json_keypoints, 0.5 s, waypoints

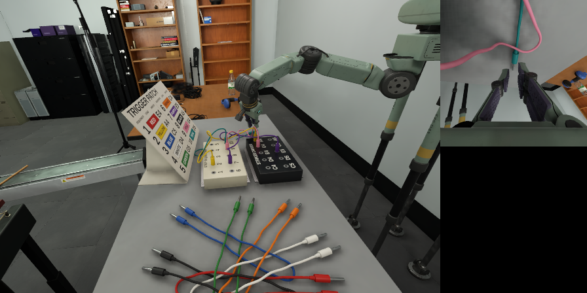R 790 113 59, -8 -52 -85, 79 -56 27, 17. Base. Camera 727 1008 447, 22 -84 -49, -97 -22 -6
{"arm": {"points": [800.3, 176.0, 161.3, 775.8, 123.6, 54.5, 804.9, 103.0, 64.4]}, "base": [0.0, 0.0, 0.000]}

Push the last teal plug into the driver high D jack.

{"arm": {"points": [809.2, 176.3, 151.6, 782.3, 125.5, 44.6, 810.3, 103.4, 54.5]}, "base": [0.1, 0.1, 0.000]}
